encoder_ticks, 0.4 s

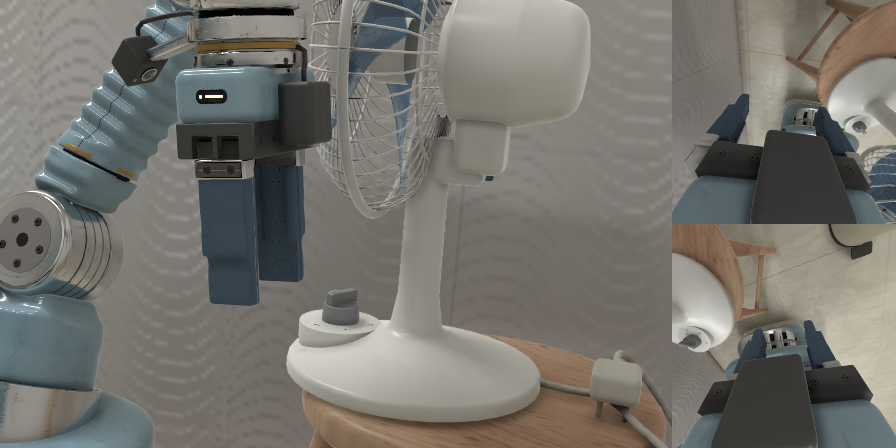R joints -28 5 -4 100 -22 78 33, 432 -157 577, 11 -2 -99, -8 -100 1, 56. L joints -6 18 0 70 -20 94 5, 515 285 606, 0 0 -100, 0 -100 0, 94. Torso joints 34. Camera 619 -670 718, -26 95 -19, 96 27 7
1724,2104,2000,3191,1799,2939,2423,56,1983,2253,2048,2843,1821,3116,2101,94,34

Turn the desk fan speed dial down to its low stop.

1630,2056,2084,3341,1666,2886,2794,56,1983,2254,2048,2843,1821,3116,2101,94,34
